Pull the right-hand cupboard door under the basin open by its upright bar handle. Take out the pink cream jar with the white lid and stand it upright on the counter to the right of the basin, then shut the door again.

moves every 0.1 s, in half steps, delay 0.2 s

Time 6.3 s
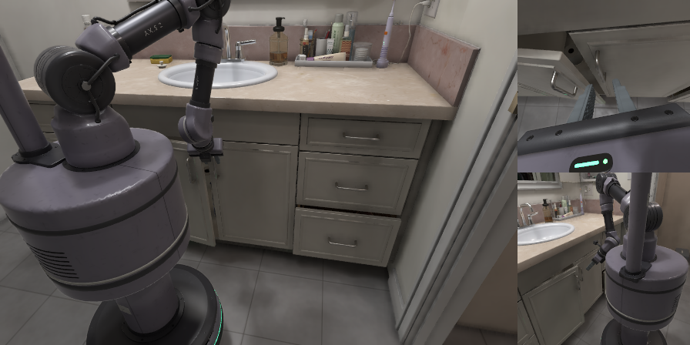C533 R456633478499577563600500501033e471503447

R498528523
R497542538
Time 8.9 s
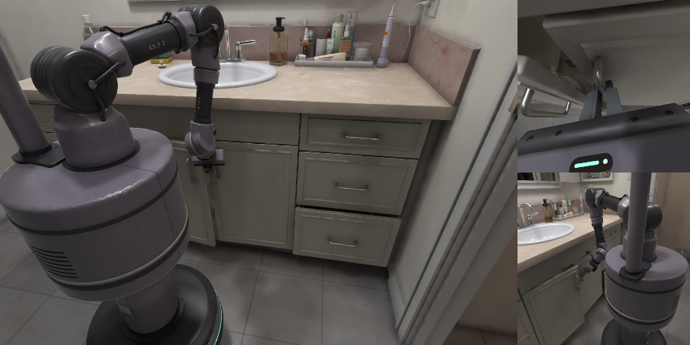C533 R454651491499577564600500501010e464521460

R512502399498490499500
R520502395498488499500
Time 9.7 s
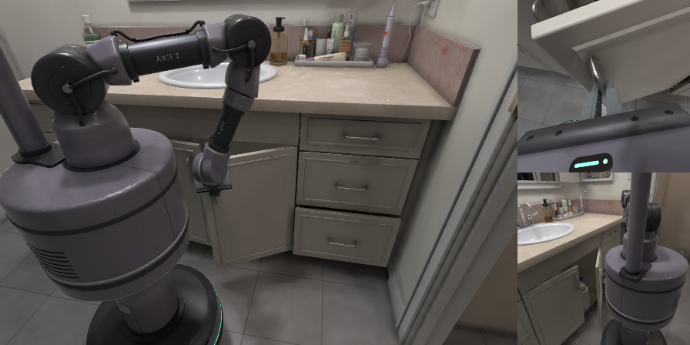C533 R461651451487576563598500520010e495524414

R569502417497482498500
R575502421497482498500
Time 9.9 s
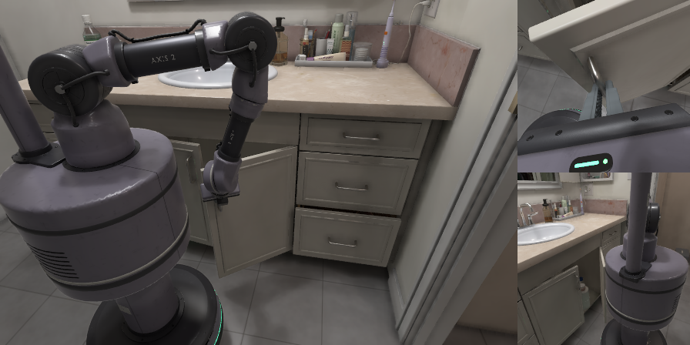C533 R466651441482576562596500528010e498522400

R581504428497482498500
R586504434497482498500
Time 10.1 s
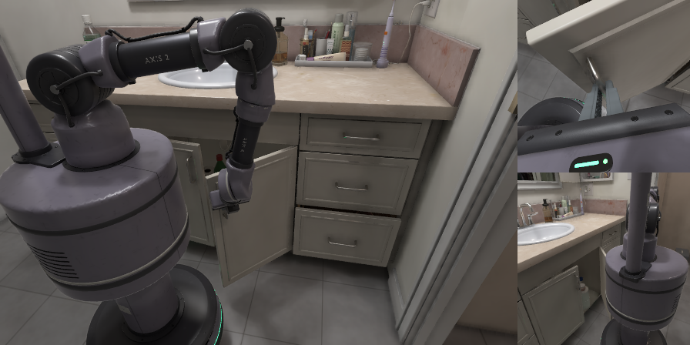C533 R473651431477576561593500536010e498520389

R588504441497482498500
R592506449497480498500
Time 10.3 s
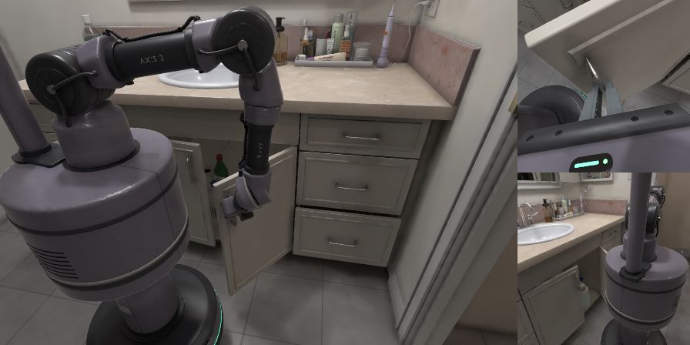C533 R481651423472576558590500543010e497519383

R589506456497480498500
R579506466497484498500
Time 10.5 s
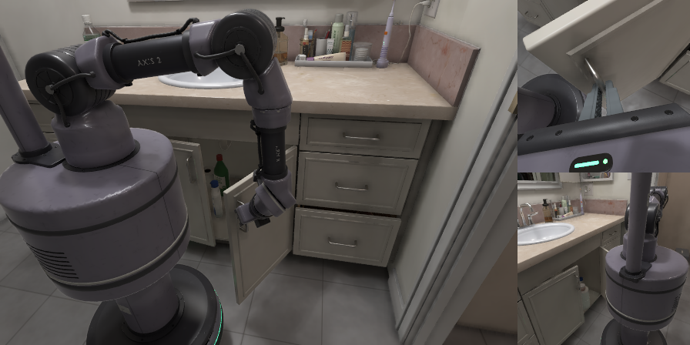C533 R490651416467576556586500550010e497520380

R565506479497488498500
R547506487497492498500
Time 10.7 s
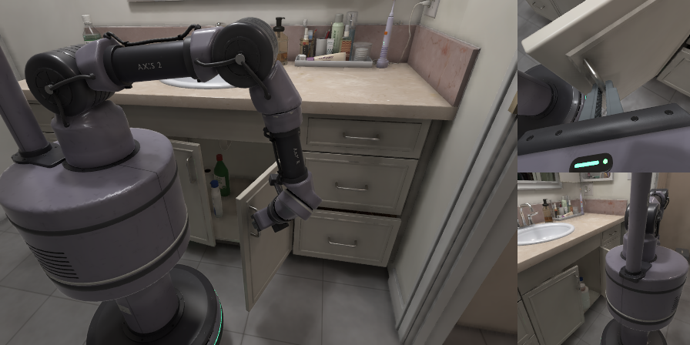C533 R500651410463576553582500558010e497524379

R532506494498496499500
R518506499
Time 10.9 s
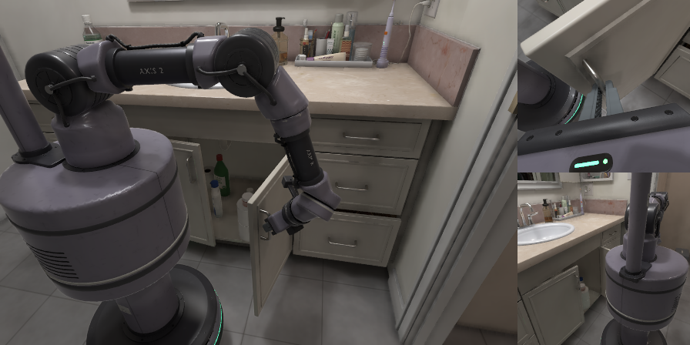C533 R507651407460576551578500562010e498528378

hold
hold
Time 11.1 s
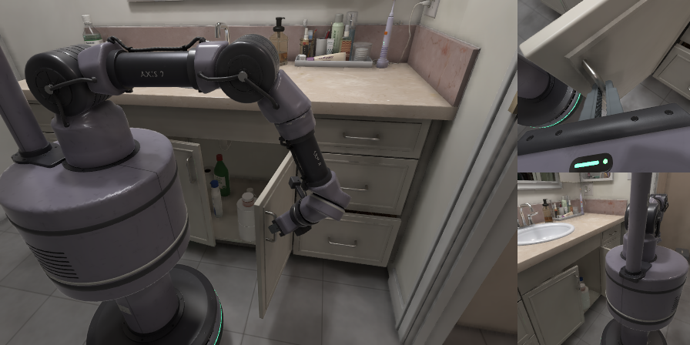C533 R510651406459577550577500564010e498530379

hold
R500500500500500500500
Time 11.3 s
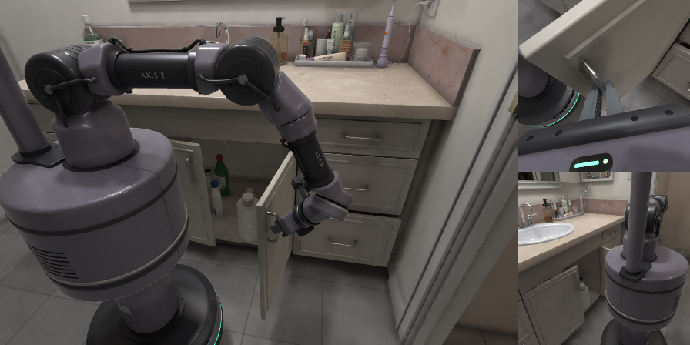C533 R511651406459577550577500564010e498530378

hold
hold
hold
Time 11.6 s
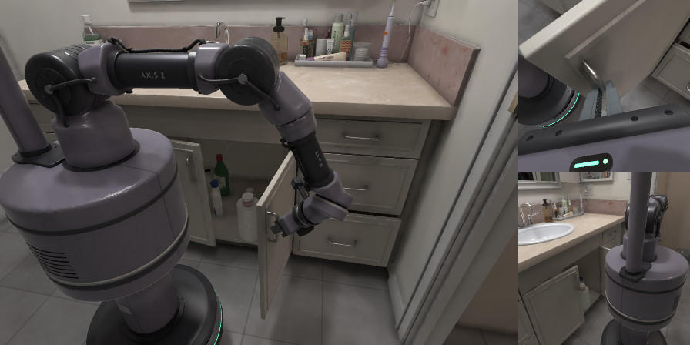C533 R511651406459577550577500564010e498530378

R500500500500500500514
hold
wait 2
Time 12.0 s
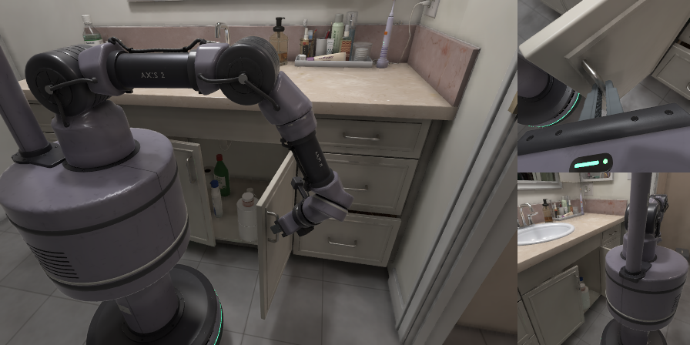C533 R511651406459577550577500564010e498530378

hold
hold
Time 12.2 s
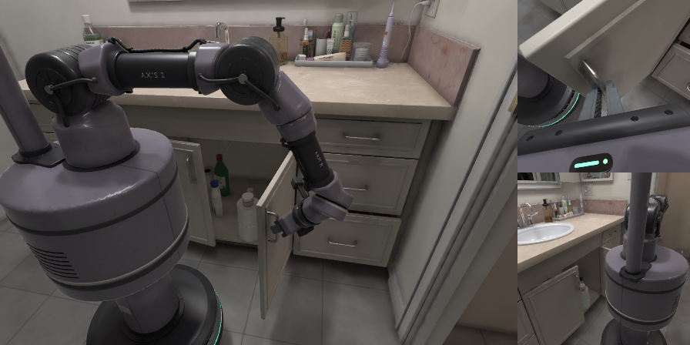C533 R511651406459577550577500564022e498530378

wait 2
R511482488500500500540
R522460474500502500540
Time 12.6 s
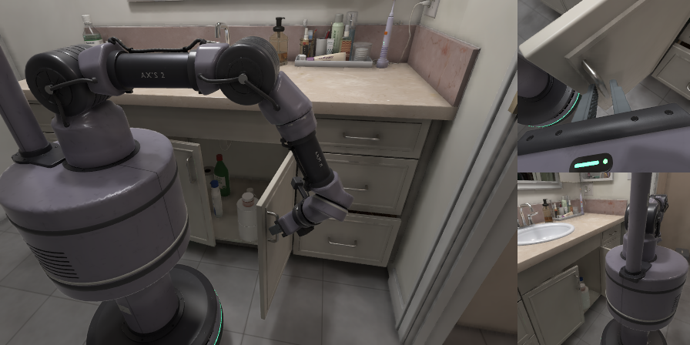C533 R511651406459577550577500564024e498530378

R520438460501508498540
R512420454502512497540
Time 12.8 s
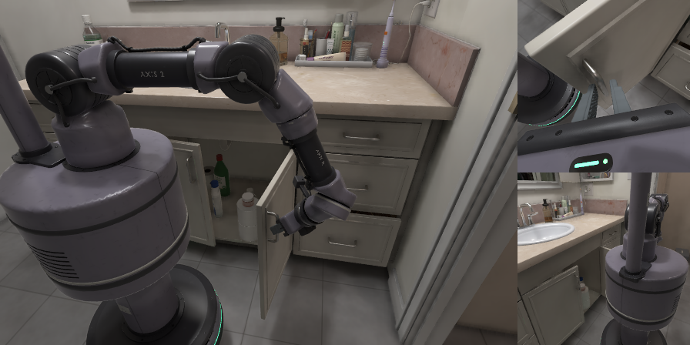C533 R513648404460577550577499564024e498529378

R490410463502516497540
R465410480503518500540
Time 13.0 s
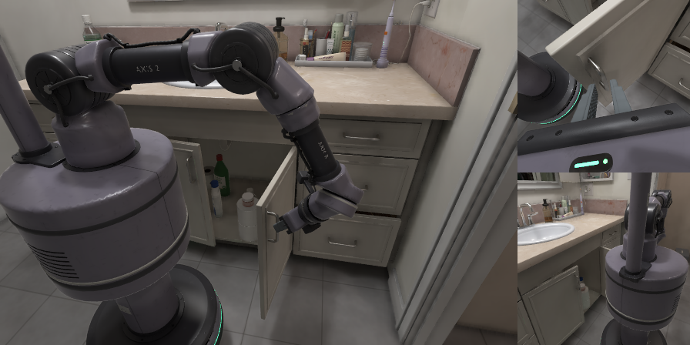C533 R515640399463577552580498560036e497524375

R445418507504520501527
R437428535506522502500
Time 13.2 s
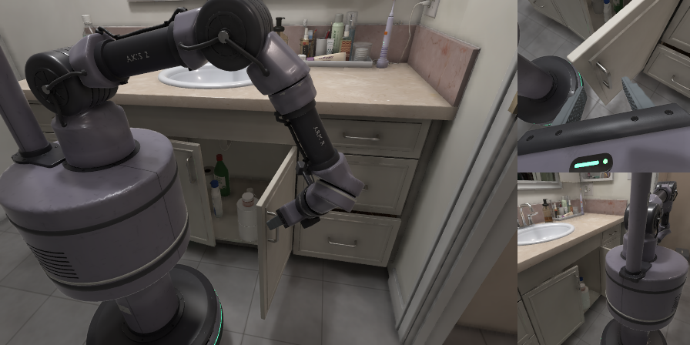C533 R513631396467577555584497555075e494514371

R436444560508522503500
R439460577506522505500
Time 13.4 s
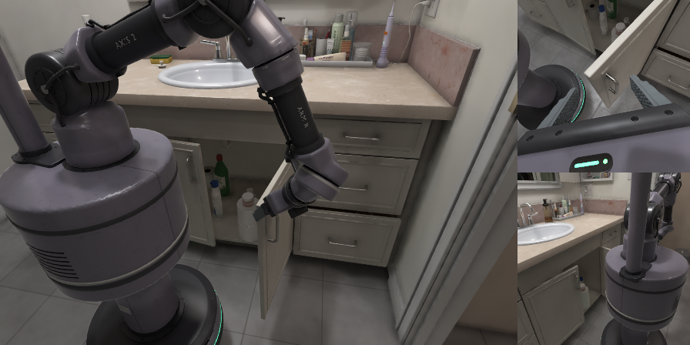C533 R507622398472576558588495548092e489503369

R445478588506522505500
R450494598506522505500
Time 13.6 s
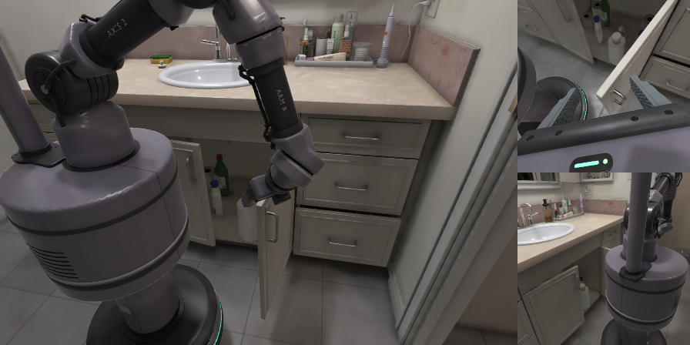C533 R500617405477575562592495540092e485494370

R458510601505520506500
R464524600501520508500
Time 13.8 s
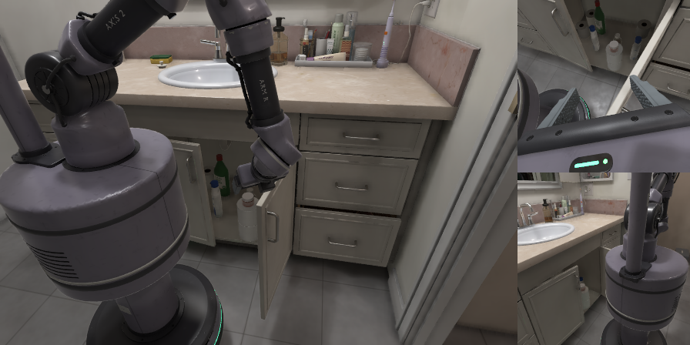C533 R495615414482574565595495532092e484489374

R469536596501522508500
R471548590500522507500
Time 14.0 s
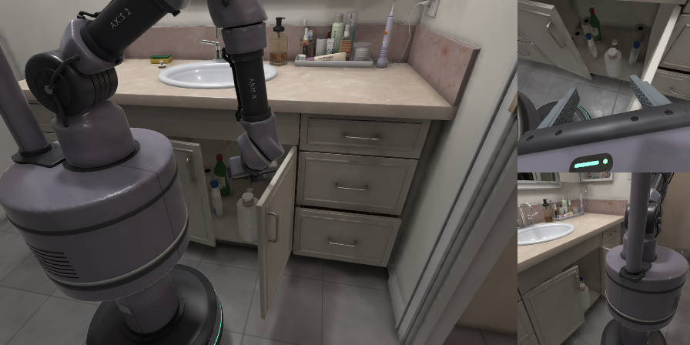C533 R490616425485573567597498525092e484488380

R474558585498520509500
R478566583497520508500
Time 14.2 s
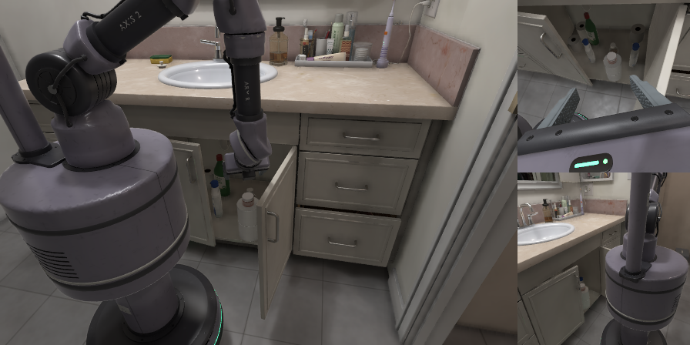C533 R487621436488572568599501517092e487491387

R482570581496522505500
R483574577498522503500
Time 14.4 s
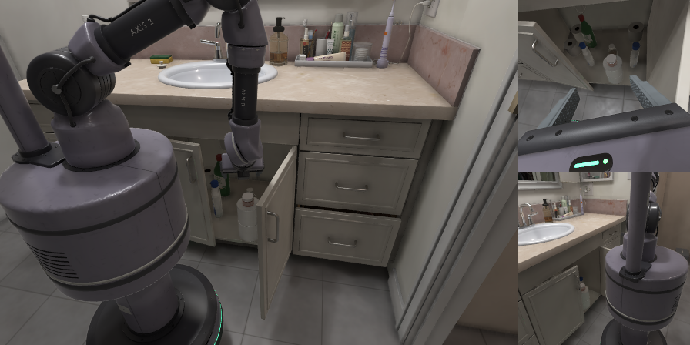C533 R485627445490573568599504510092e490496396

R483576574498522503500
R481578573496522502500
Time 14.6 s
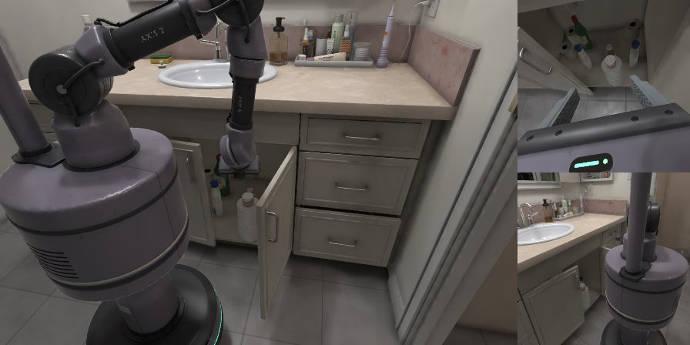C533 R483635454494574567600507502092e492503406

R481578573497522500500
R481580570497524498500
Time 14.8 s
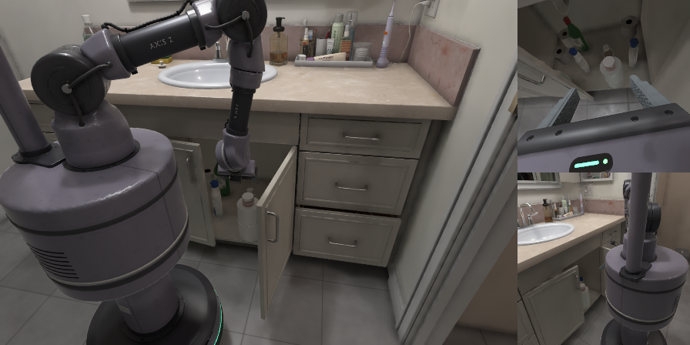C533 R481643462498574567599508494092e492511416

R480582567497524498500
R480582567496526495500
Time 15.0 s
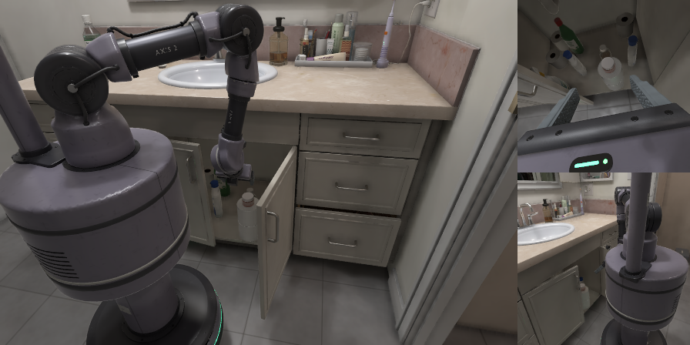C533 R479652469503575566599508486092e490519427

R483582567496528495500
R489582566498528493500
